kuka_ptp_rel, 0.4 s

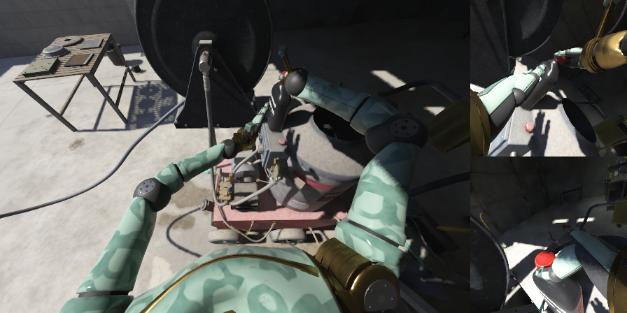R joints 126 40 51 76 54 58 -28, 609 -327 1058, 86 12 -50, 14 -99 0, 32, tips 11 17 104, 14 61 105, 3 62 105. L joints 83 -11 87 57 -2 8 -1, 468 -258 987, -13 -99 -7, -99 13 8, 24, tips 47 -87 62, 22 -120 81, 3 -129 86. Torso joints 610. Head -14 54. Camera 132 -24 1340, 56 -14 -82, -25 -97 0

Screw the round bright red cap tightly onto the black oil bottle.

R: PTP_REL {A1 -0.81, A2 0.02, A3 -0.27, A4 -0.09, A5 -0.67, A6 -0.54, A7 0.84}
R: GRIP(18.0)
R: SET_thumb({thumb_x -4.6, thumb_y -25.8, thumb_z 12.7})
R: SET_index({index_x -1.0, index_y 18.1, index_z 7.6})
R: SET_middle({middle_x -1.0, middle_y 11.2, middle_z 4.0})
L: PTP_REL {A1 -0.03, A2 -0.30, A3 -0.05, A4 -0.65, A5 0.04, A6 -0.35, A7 0.01}
